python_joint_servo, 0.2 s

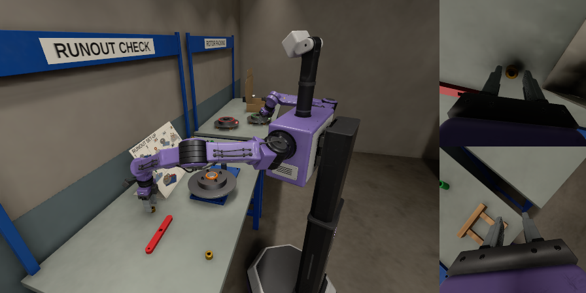R joints 119 98 69 130 38 98 24, 452 -421 1035, 45 -19 -87, -37 -93 1, 40. L joints 116 57 32 73 96 74 12, 536 500 882, 0 0 -100, 51 -86 0, 46. Torso joints 766. Base. Camera -217 905 1551, 57 -70 -43, -79 -61 -4
right.servo_j([2.074, 1.709, 1.209, 2.270, 0.664, 1.709, 0.427])
right.gripper.move(0.040)
left.servo_j([2.031, 1.000, 0.560, 1.268, 1.674, 1.288, 0.201])
left.gripper.move(0.046)
torso.move(0.766)
base.move(0.000, 0.000, 0.000)

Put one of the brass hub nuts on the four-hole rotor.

left.servo_j([2.009, 1.004, 0.565, 1.266, 1.679, 1.263, 0.207])
